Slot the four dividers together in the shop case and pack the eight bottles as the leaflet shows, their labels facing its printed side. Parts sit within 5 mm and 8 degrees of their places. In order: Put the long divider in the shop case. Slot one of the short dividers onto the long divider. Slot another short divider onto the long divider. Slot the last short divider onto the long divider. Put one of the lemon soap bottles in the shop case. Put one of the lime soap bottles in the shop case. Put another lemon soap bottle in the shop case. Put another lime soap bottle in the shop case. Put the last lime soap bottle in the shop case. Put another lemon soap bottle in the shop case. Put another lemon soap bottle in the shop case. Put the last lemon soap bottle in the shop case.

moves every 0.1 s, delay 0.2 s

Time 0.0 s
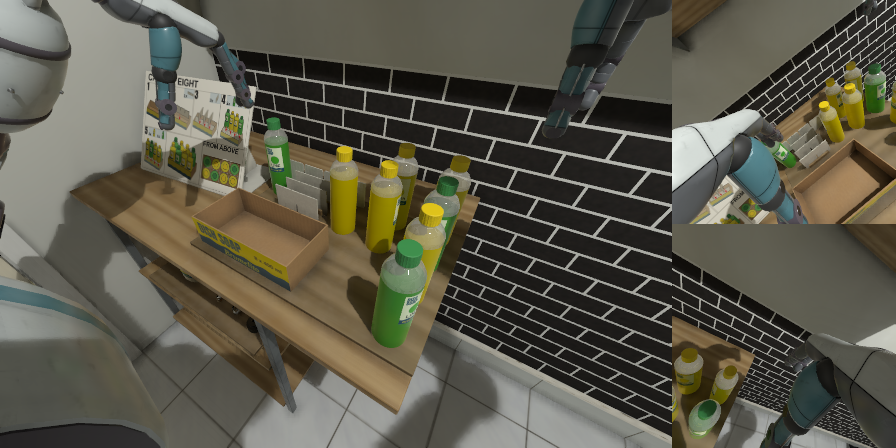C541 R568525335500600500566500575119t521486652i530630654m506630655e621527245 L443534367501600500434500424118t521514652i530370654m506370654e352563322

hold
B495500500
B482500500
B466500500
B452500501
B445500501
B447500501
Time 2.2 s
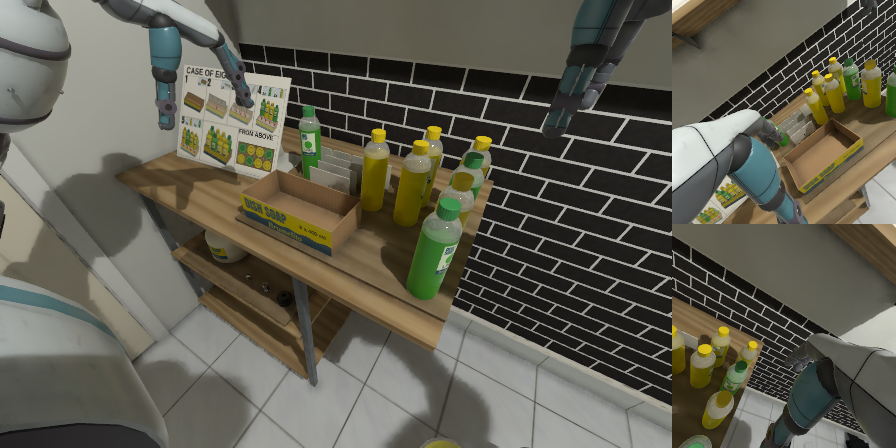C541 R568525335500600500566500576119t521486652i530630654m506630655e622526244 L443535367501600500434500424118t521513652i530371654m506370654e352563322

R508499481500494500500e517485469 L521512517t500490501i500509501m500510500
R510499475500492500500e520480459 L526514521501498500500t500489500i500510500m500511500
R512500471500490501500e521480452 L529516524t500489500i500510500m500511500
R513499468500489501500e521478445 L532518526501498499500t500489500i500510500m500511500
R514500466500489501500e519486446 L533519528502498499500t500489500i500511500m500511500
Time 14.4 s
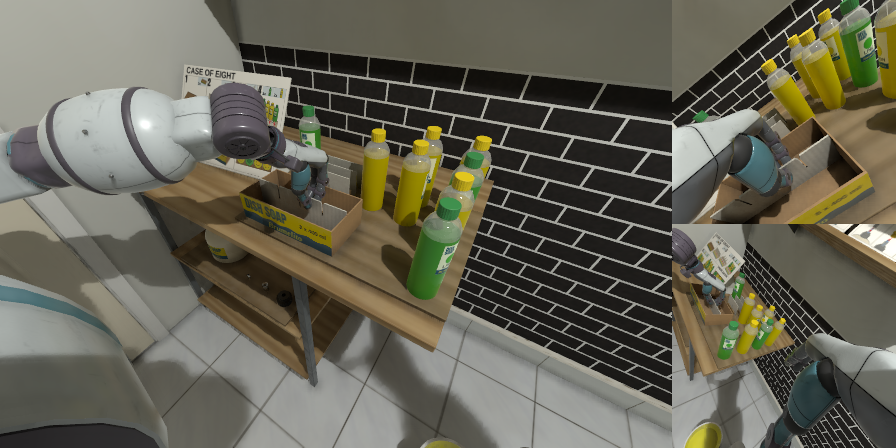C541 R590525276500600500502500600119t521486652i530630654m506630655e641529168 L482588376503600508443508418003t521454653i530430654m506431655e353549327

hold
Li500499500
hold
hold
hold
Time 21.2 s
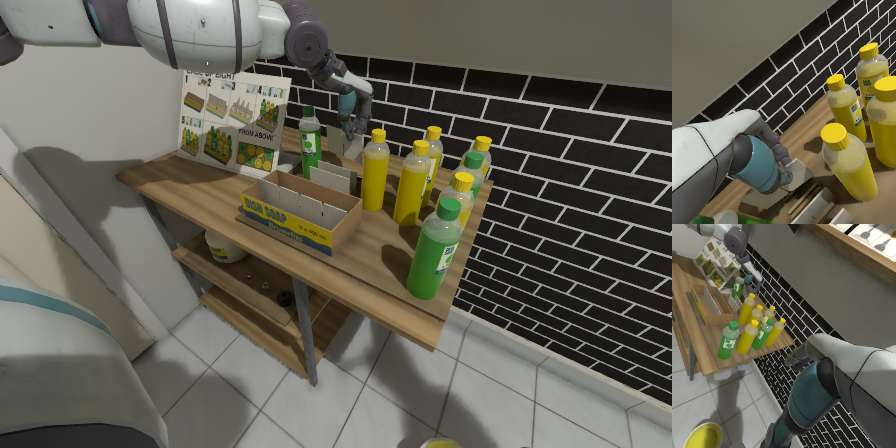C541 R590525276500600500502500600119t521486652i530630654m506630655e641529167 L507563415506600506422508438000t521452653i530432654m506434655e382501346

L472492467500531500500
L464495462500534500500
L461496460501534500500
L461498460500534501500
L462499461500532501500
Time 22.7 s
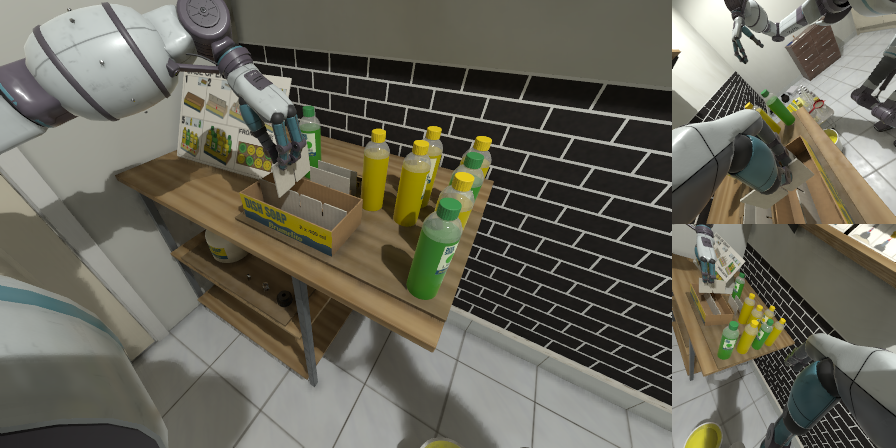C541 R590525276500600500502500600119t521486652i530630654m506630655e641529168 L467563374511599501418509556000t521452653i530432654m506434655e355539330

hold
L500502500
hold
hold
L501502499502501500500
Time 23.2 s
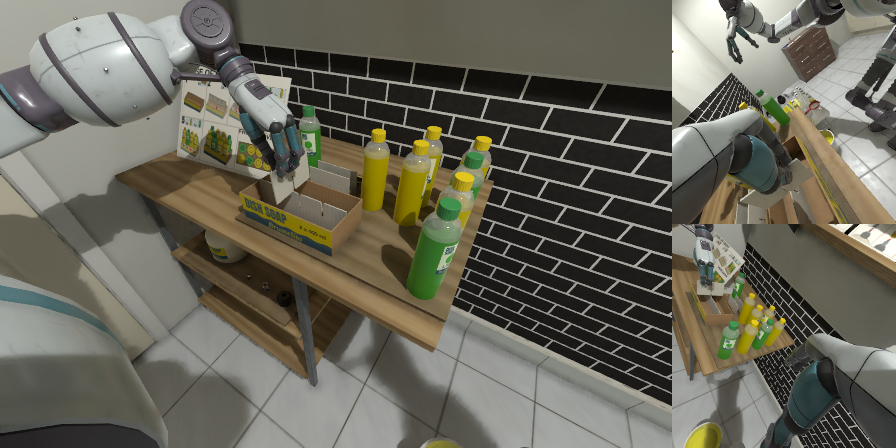C541 R590525276500600500502500600119t521486652i530630654m506630655e641529168 L467565373511599500418509557000t521452653i530432654m506434655e354540330

L502504499504503500500
L502504499504503500500
L502503500503502501500
L502506500
L501508500
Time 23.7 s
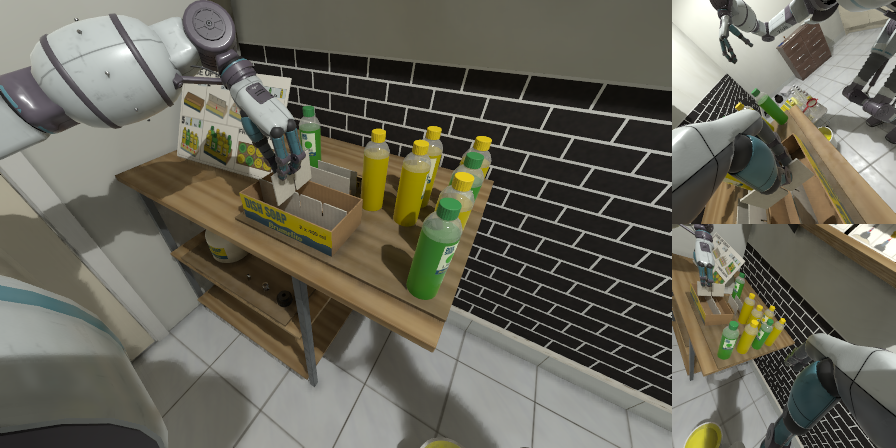C541 R590525276500600500502500600119t521486652i530630654m506630655e641529168 L468567373510599505420506560000t521452653i530432654m506434655e355540330

L499507499
L498504498
L499505498
L500506499
L500507500
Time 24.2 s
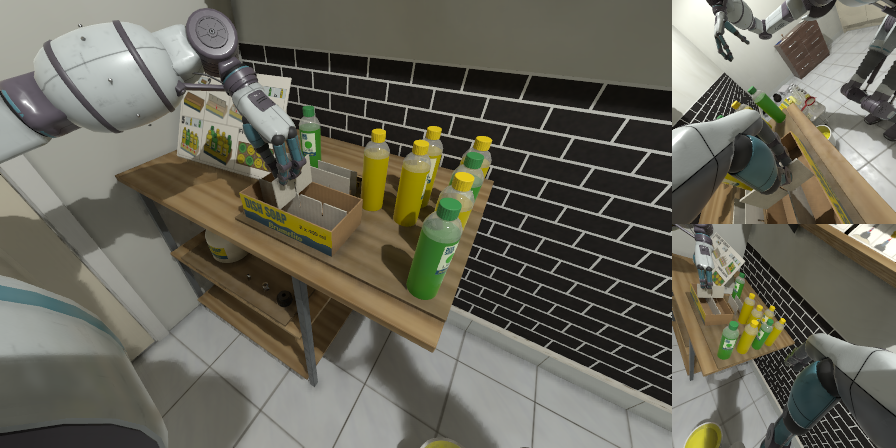C541 R590525276500600500502500600119t521486652i530630654m506630655e641529168 L468570373510599505420505560000t521452653i530432654m506434655e354541329

L500506501
hold
hold
hold
L502502500499500500500
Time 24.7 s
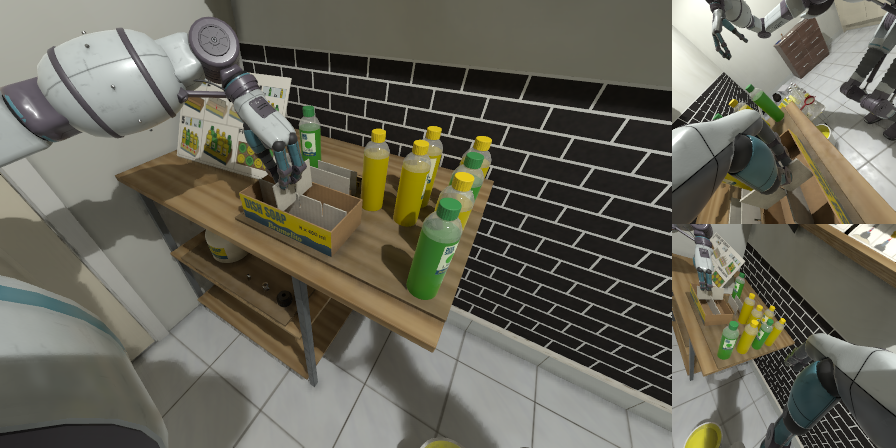C541 R590525276500600500502500600119t521486652i530630654m506630655e641529168 L468572373510599505420505560000t521452653i530432654m506434655e354541329

L504504501497501501500
L505506501496501502500
L506507501497500503500
L505507499498500502500
L504506499
L502507499
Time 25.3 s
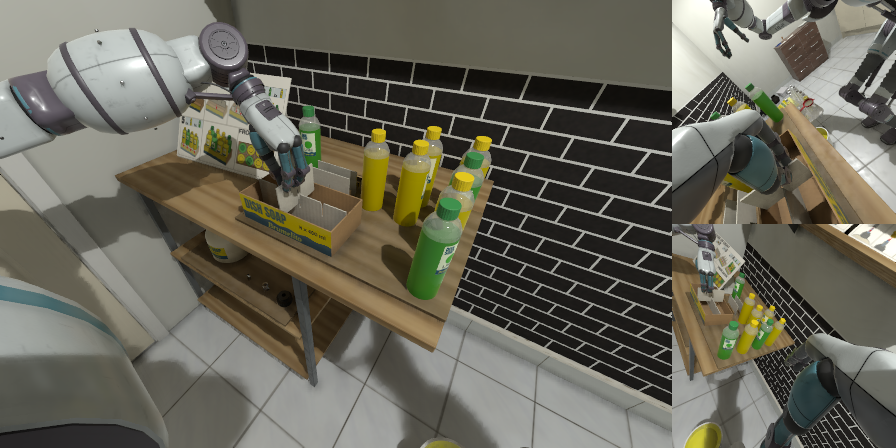C541 R590525276500600500502500600119t521486652i530630654m506630655e641529167 L470575373507600500420505560000t521452653i530432654m506434655e356536332

L500509500
L500511500
L500512500
L500513499
L499514500
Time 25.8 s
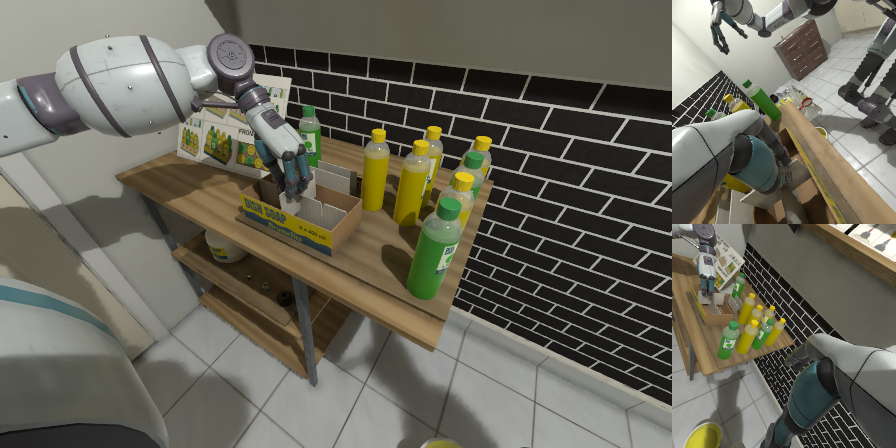C541 R590525276500600500502500600119t521486652i530630654m506630655e641529168 L471579373507600500420506560000t521452653i530432654m506434655e356536332

L500513500
L500511500
L500508500
L500505500
hold
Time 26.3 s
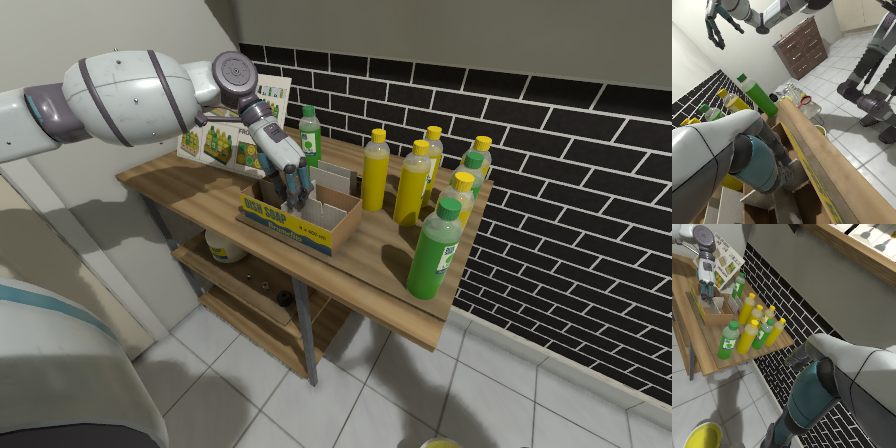C541 R590525276500600500502500600119t521486652i530630654m506630655e641529167 L470586373507600500420506560000t521452653i530432654m506434655e356537331

hold
Lt500496499i500502500m500502499
L500500500t501500500i500501500m500501500
Lt500501500i500499500m500499500
L500498500
L500492500t500501500i500499500m500498500
L500484500i500498500
L502480502500498500500t500505500i500495500m500495500
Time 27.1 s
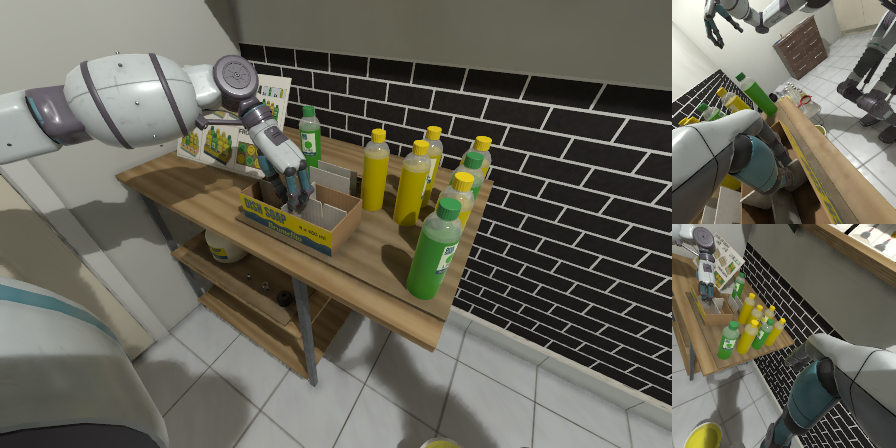C541 R590525276500600500502500600119t521486652i530630654m506630655e641529167 L470586373507600500420506560001t522454653i530431655m506433655e356537331

L505480505500494500500t500506500i500494500m500493500
L510482512500485500500t500504500i500496500
L516485519500477500500i500498500m500496500
L521490524500470500500
L525494527500466499500
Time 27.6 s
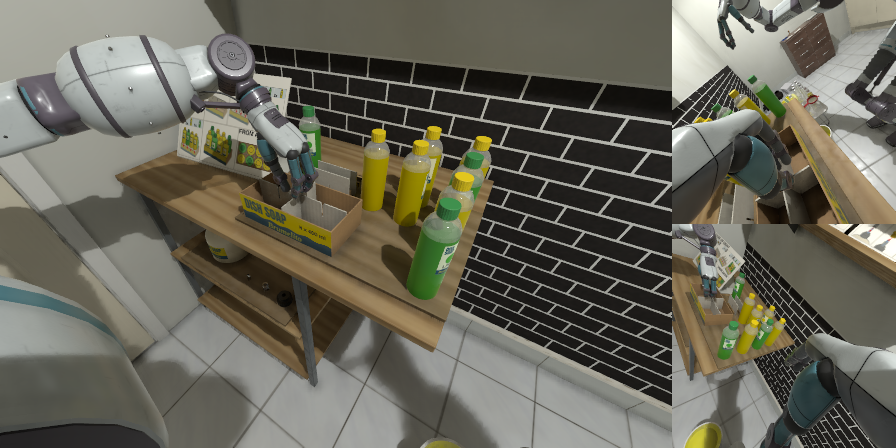C541 R590525276500600500502500600119t521486652i530630654m506630655e641529168 L473576376507600501413506549013t521459653i530425655m506425655e357535332

L526497529500463499500
L526497529500463498500
L526498529500463498500
L527499529501463498500e511482510
L526500528501463498500e516479512
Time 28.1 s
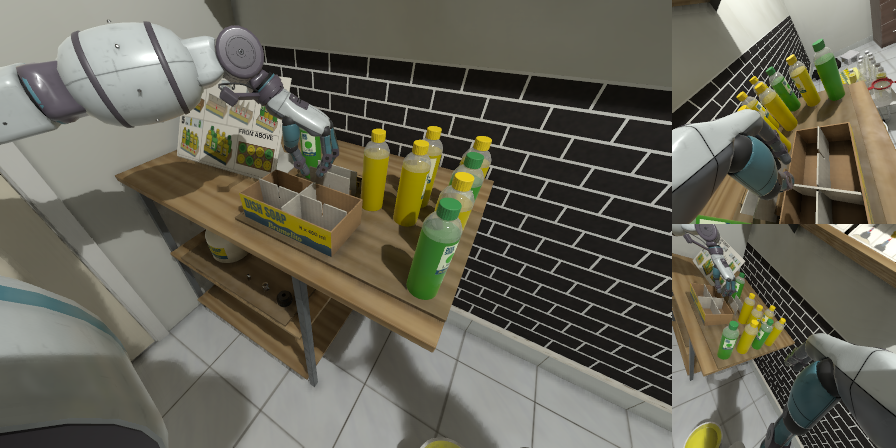C541 R590525276500600500502500600119t521486652i530630654m506630655e641529168 L486574390506600502401506490013t521459653i530425654m506424655e360529335

L526501527501464498500e520474514
L525501526502466498500e526469516
L524503525502468499500e532466518
L520508521502473499500
L516512516502479500500
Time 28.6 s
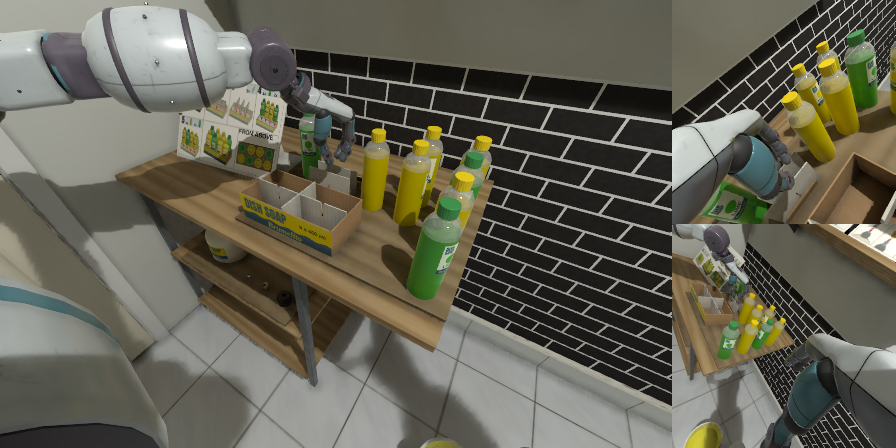C541 R590525276500600500502500600119t521486652i530630654m506630655e641529168 L499574404505600504425506434013t521459653i530425654m506424655e372514343

L509514510502487500500
L504512505502493500500
L500508501
hold
hold
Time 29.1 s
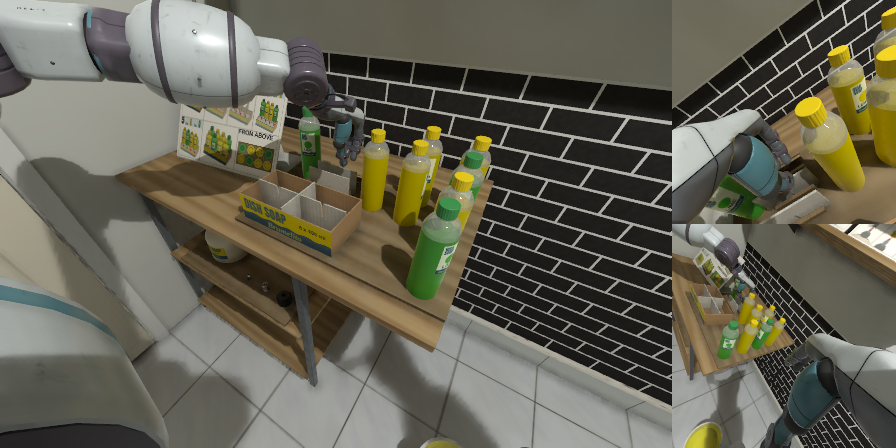C541 R590525276500600500502500600119t521486652i530630654m506630655e641529167 L504579410504600506446508416013t521459653i530425654m506424655e380508347

hold
L500506500
L500511500
L500516500
L500516499
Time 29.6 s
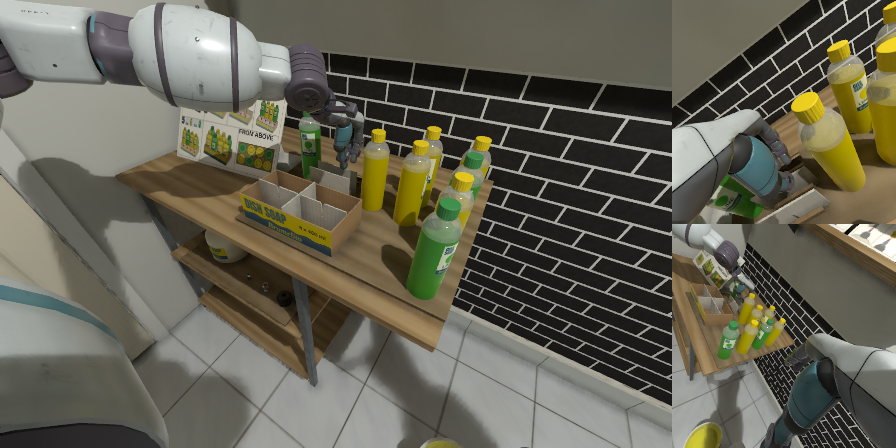C541 R590525276500600500502500600119t521486652i530630654m506630655e641529168 L504582410504600507446508416013t521459653i530425654m506424655e380508347

L500514499
L500509500
L500505500
hold
hold
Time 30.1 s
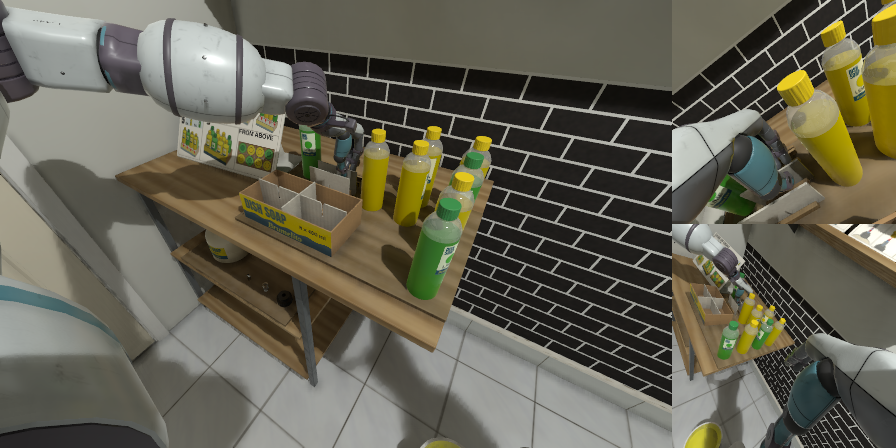C541 R590525276500600500502500600119t521486652i530630654m506630655e641529167 L504587410504600507446508416013t521459653i530425654m506424655e381509348

hold
Lt500495500i500503500m500504500
Lt500494500i500505500m500506500
Lt500494500
Lt500495500i500505500m500506499
Lt500495500i500505500m500506500
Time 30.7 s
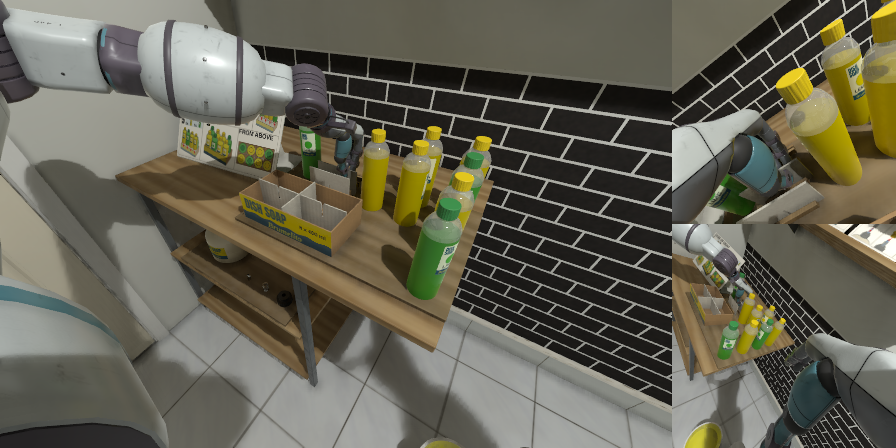C541 R590525276500600500502500600119t521486652i530630654m506630655e641529168 L504588410504600507446508416004t522454653i530429655m506429655e381509348

Lt500495500i500505500
Lt500498499i500501499m500501499
Lt500494497i500502498m500501498
Lt501490496i500504498m500502498
Lt501490496i500505498m500503498
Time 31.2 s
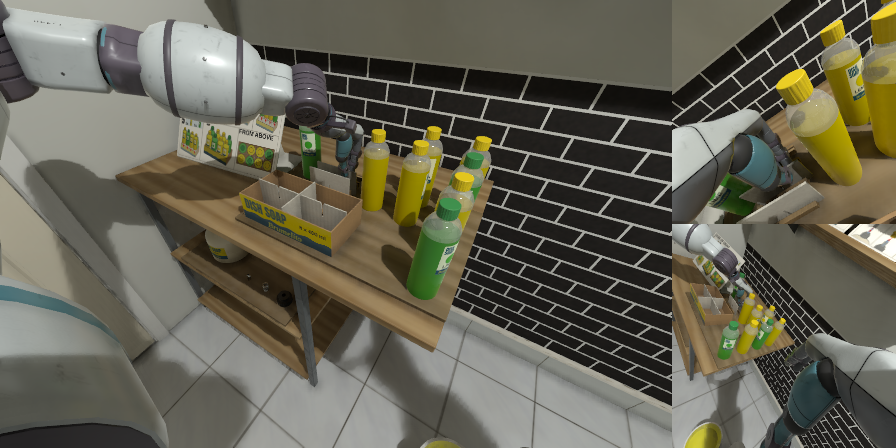C541 R590525276500600500502500600119t521486652i530630654m506630655e641529168 L504588410504600507446508416000t521452654i530432654m506432655e381509348

L500495500t501491497
L500488500
L500477500
L499468499499501500500
L497462498500503500500
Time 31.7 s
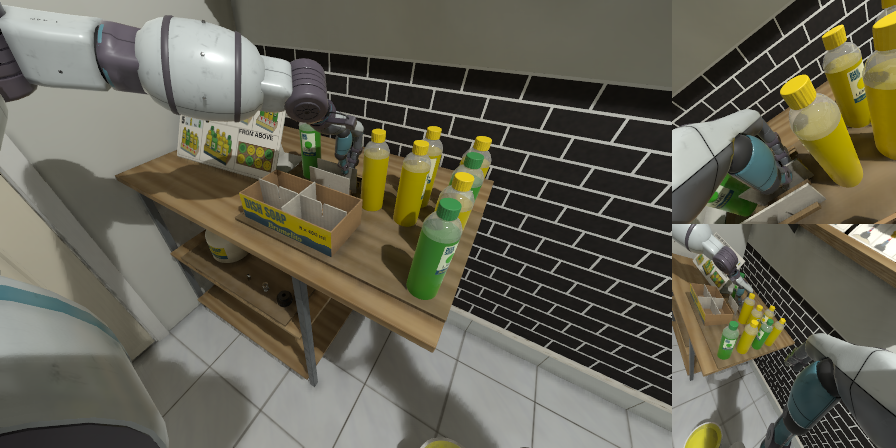C541 R590525276500600500502500600119t521486652i530630654m506630655e641529167 L504583410504600507446508416000t522451653i530432654m506432654e380508347

L495461497500505501500
L493465496500507501500e488504493
L491472494500510501500e485508492
L486481491500513501500e481514490
L481485487500518501500e475522487
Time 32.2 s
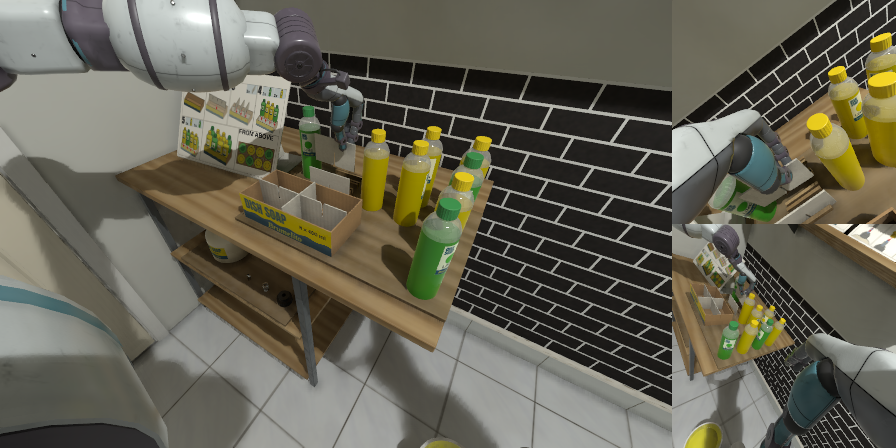C541 R590525276500600500502500600119t521486652i530630654m506630655e641529168 L501566408504600507437508422000t522451653i530432654m506432654e375509343

L474489483500524501500
L468492481500530501500
L464494480499534501500
L463496479499535501500
L463498479500536501500
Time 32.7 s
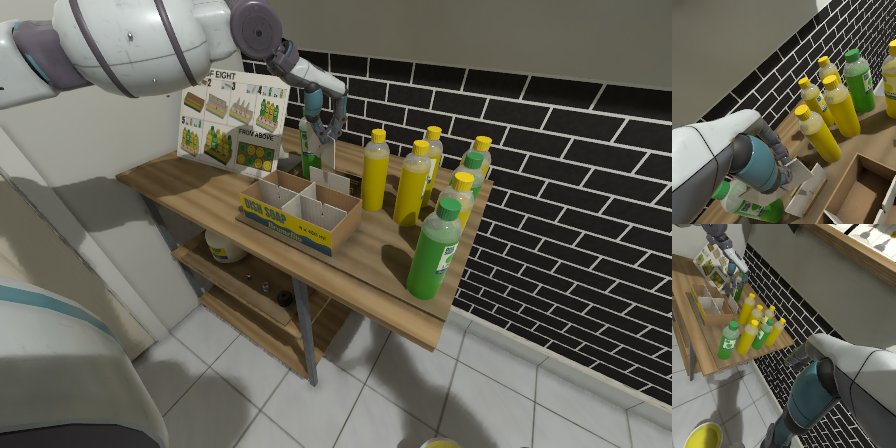C541 R590525276500600500502500600119t521486652i530630654m506630655e641529167 L488560399505600507410508457000t522451653i530432654m506432654e361525336

L463499479500536501500
L464499480500535502500
L465499481499534502500
L468501482499532502500
L471502483499528501500
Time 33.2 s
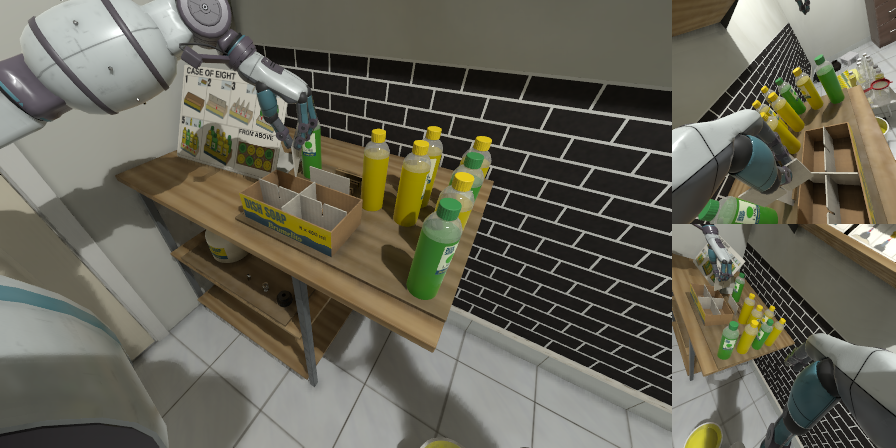C541 R590525276500600500502500600119t521486652i530630654m506630655e641529167 L470559389508599506402507517000t522451653i530432654m506432654e355539330

L475504486499524501500
L478507488499520502500
L483509491499516502500
L488512494499511502500
L493512497499507501500
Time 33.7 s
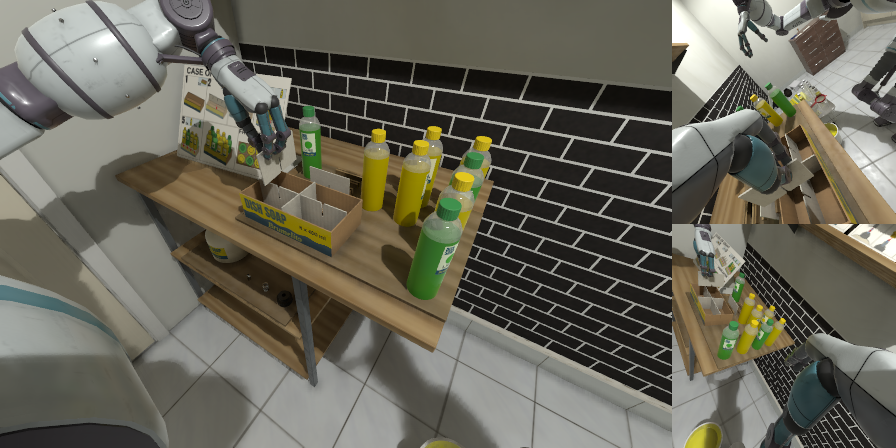C541 R590525276500600500502500600119t521486652i530630654m506630655e641529167 L457561382510599503416507555000t522451653i530432654m506432654e354543329

L497511498499503501500
L499507499
hold
hold
hold
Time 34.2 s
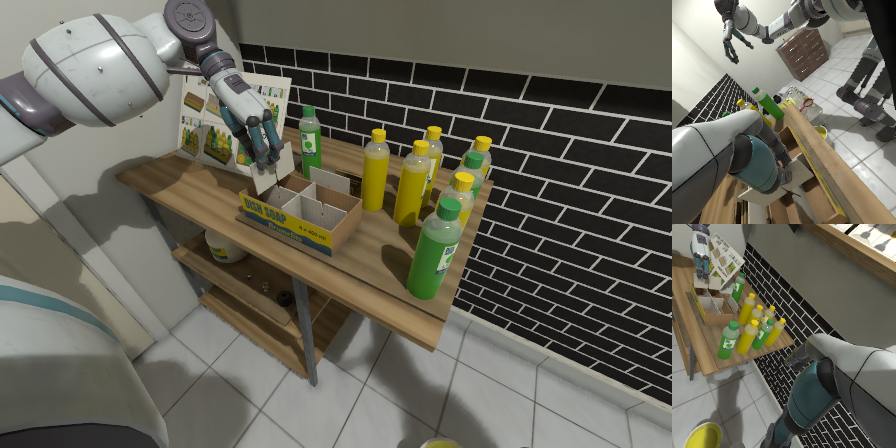C541 R590525276500600500502500600119t521486652i530630654m506630655e641529167 L456565381509600502420506560000t522451653i530432654m506432654e354544328

L500503501500499500500
L501506501500498500500
L501507500500497500500
L501506500500497499500
L500506500
L500508500e497500497
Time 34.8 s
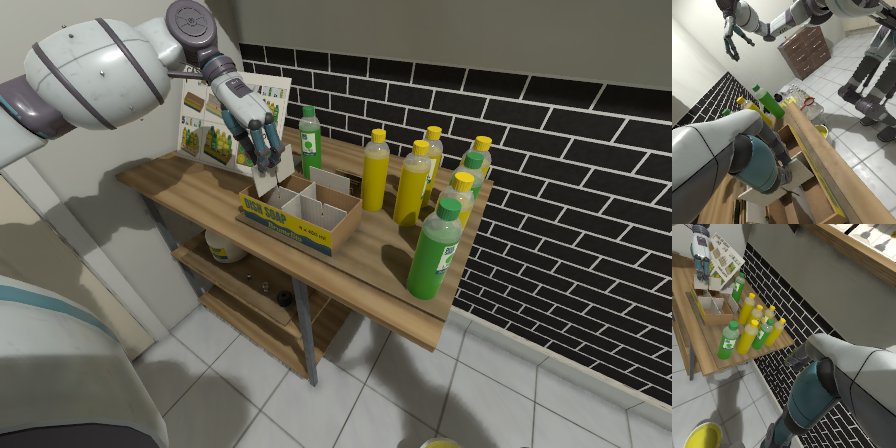C541 R590525276500600500502500600119t521486652i530630654m506630655e641529167 L456567381509600502418506557000t522451653i530432654m506432654e353546328

L499507499e497499497
L499505498e499504498
L499504498501500500500e499505498
L500506499e500503499
L501510502498500502500
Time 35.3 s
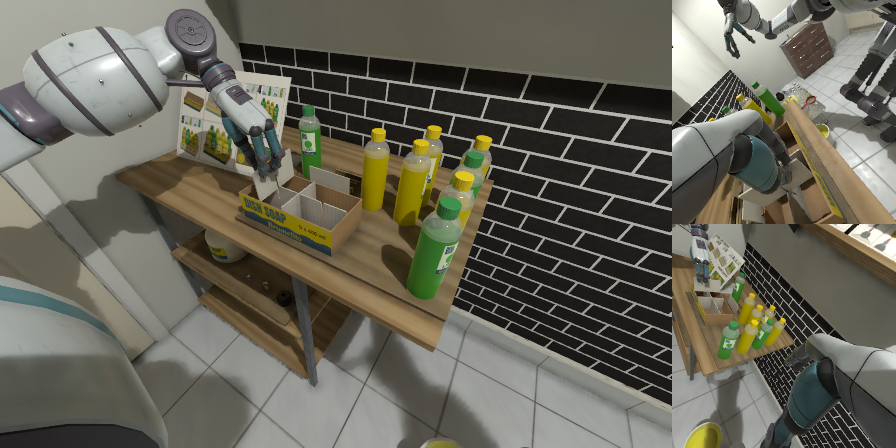C541 R590525276500600500502500600119t521486652i530630654m506630655e641529167 L456570380510599502418507556000t522451653i530432654m506432654e352547326

L503511505496500502500
L503514504496500503500
L502515503497500502500
L500515502
L500516500
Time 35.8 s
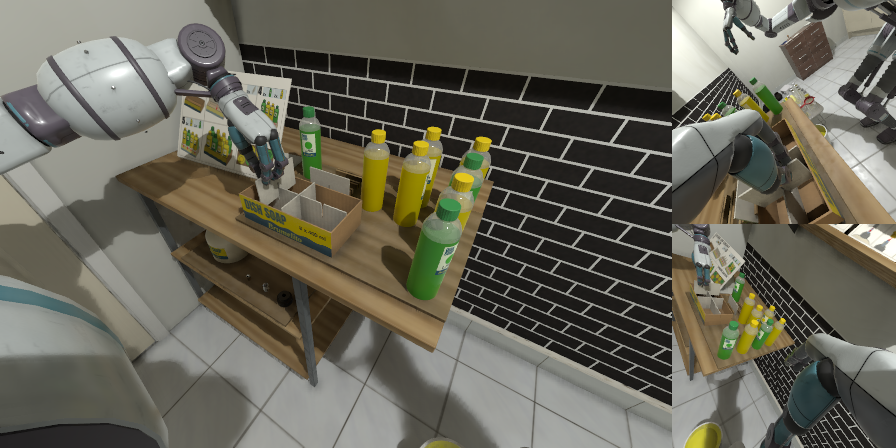C541 R590525277500600500502500600119t521486652i530630654m506630655e641529167 L456576382507600498418507556000t522451653i530432654m506432654e353543328

L500516500
L500516500
L500515500
L500512500
L500508500
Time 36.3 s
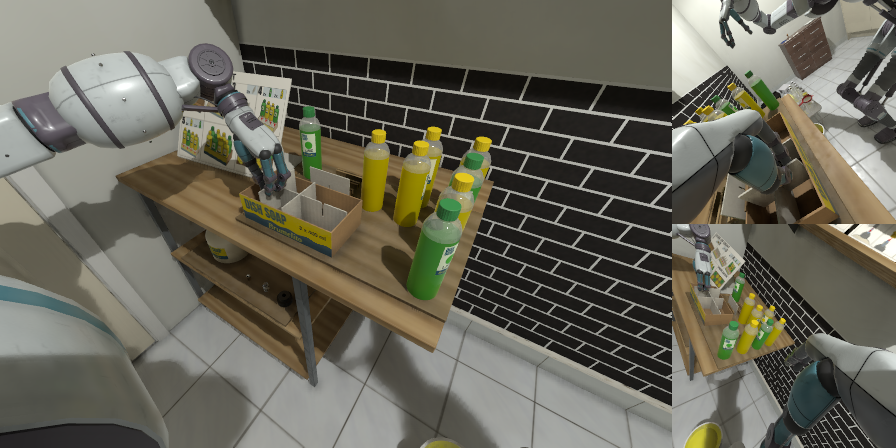C541 R590525277500600500502500600119t521486652i530630654m506630655e641530167 L457584382506600497417507556000t522451653i530432654m506432654e353545328

L500505500
hold
hold
Lt500494498
L500500500t500498500i500501500m500501500
Lt500501500i500499500m500499500
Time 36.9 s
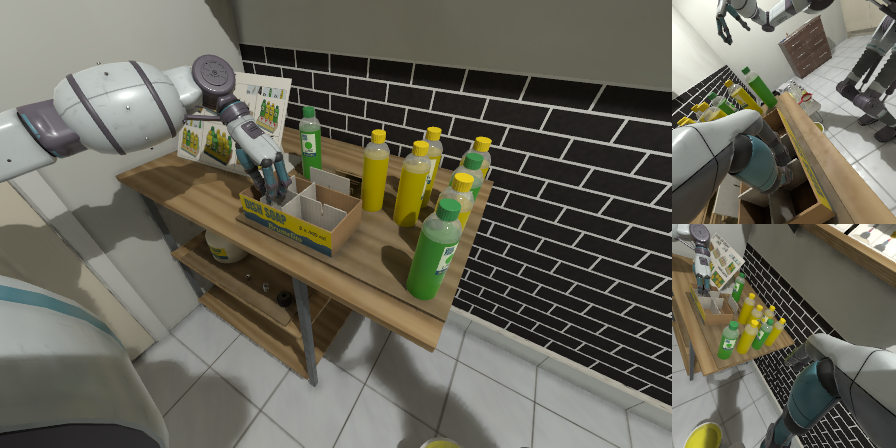C541 R590525277500600500502500600119t521486652i530630654m506630655e641530167 L457587382506600497417507556000t522452653i530432654m506432654e353545328

L500498500
L500492500t500501500i500499500m500499500
L500485500i500499500m500499500
L502480501500498500500t500503500i500497500m500497500
L506479503500494500500t500506500i500495500m500494500
L513482506500486500500i500495500
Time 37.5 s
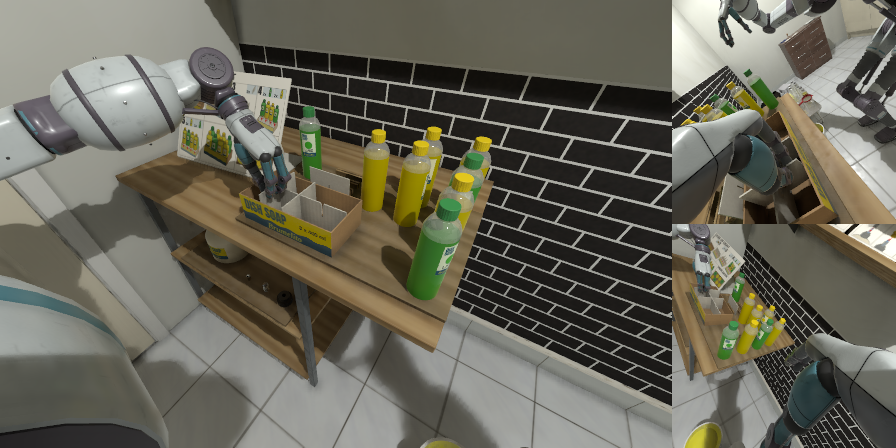C541 R590525277500600500502500600119t521486652i530630654m506630655e641530167 L457582382506600497417507555003t521454653i530430654m506430654e353545328

L520486510500478500500i500497500
L526490513500470500500
L531493515500466499500
L533495515501464499500
L533497516501464499500
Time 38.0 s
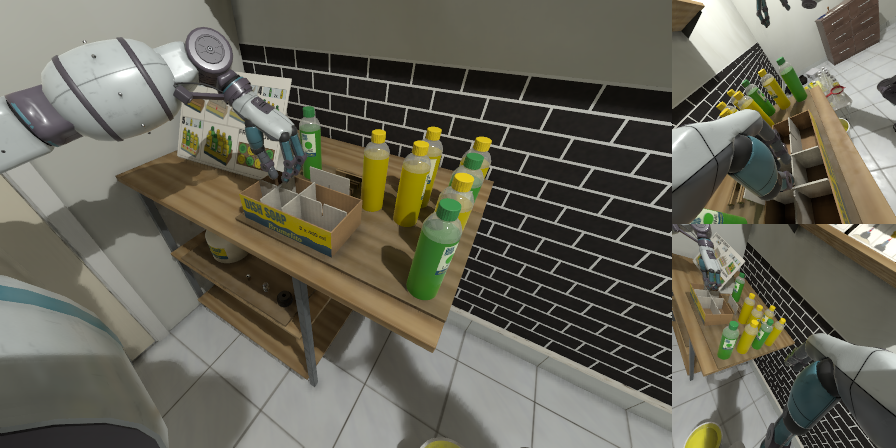C541 R590525277500600500502500600119t521486652i530630654m506630655e641530167 L468575387506600499402506518013t521459653i530425654m506425654e354543329

L533497516502463498500
L533498516502463498500
L533499515502464498500
L533500514502465499500e516468516
L531502513502467499500e522465519
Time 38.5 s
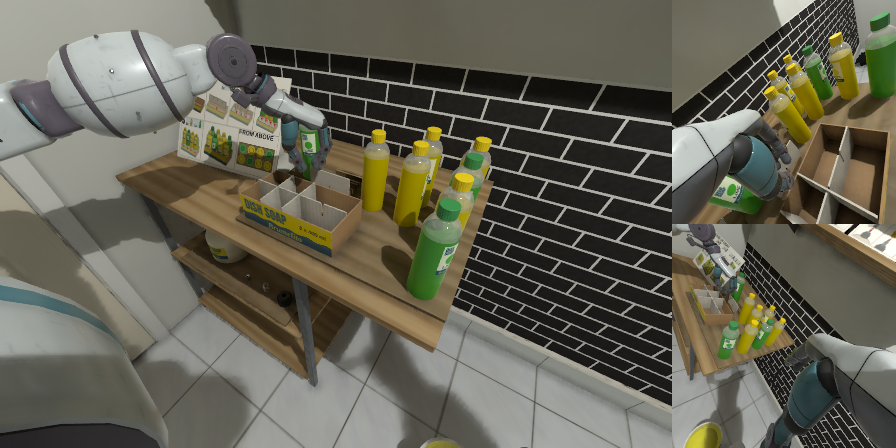C541 R590525277500600500502500600119t521486652i530630654m506630655e641530167 L484574395506600502410506456013t521459653i530425654m506425654e357535333

L530504513502468499500
L525508512502473499500
L520512509502479499500
L512513505501487499500
L505511502501494500500
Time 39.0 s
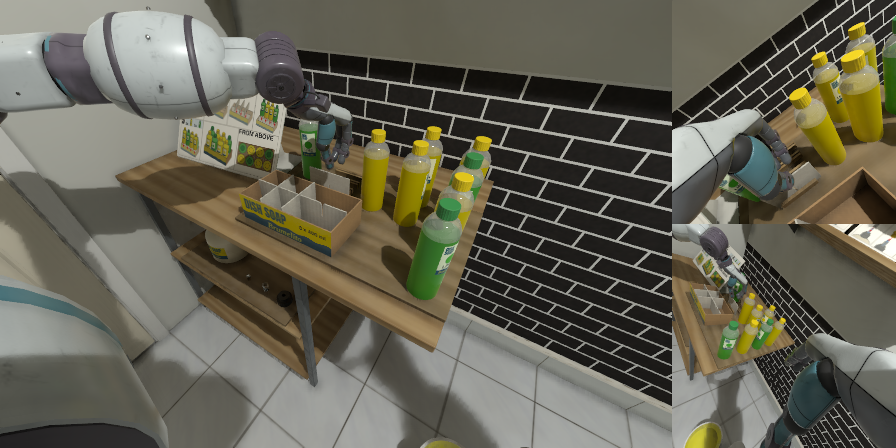C541 R590525276500600500502500600119t521486652i530630654m506630655e641529168 L498577401504600505443507418013t521459653i530425654m506425654e370516342

L500507501
L500503500
hold
hold
L500505500
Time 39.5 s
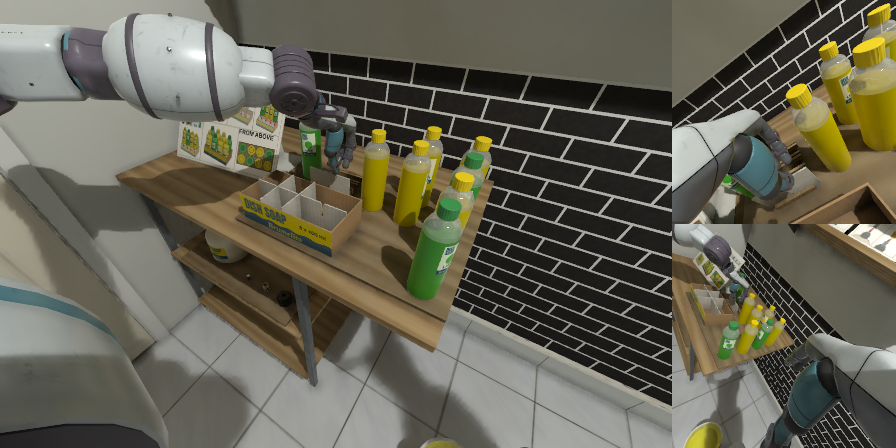C541 R590525276500600500502500600119t521486652i530630654m506630655e641529168 L499580402504600506447508415013t521459653i530425654m506425654e373514343

L500511500
L500516500
L500516500
L500514500
L500509500
